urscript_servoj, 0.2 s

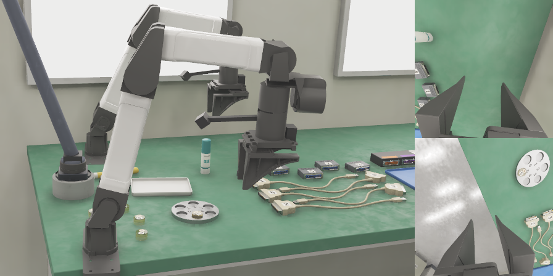R joints -8 13 82 86 88 -6, 337 -337 158, -2 4 -100, 4 100 4, 46. L joints 1 24 74 81 90 0, 398 295 126, 1 0 -100, 1 100 0, 75. Camera 44 -1419 583, 19 94 -29, 98 -18 5
servoj([-0.1371, 0.2262, 1.4307, 1.5054, 1.5355, -0.0989]) # right
rq_move(99) # right
servoj([0.0162, 0.4258, 1.2859, 1.4223, 1.5736, 0.0079]) # left
rq_move(0) # left

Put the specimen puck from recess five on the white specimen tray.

servoj([-0.0624, 0.1743, 1.5403, 1.4542, 1.5355, -0.0282]) # right
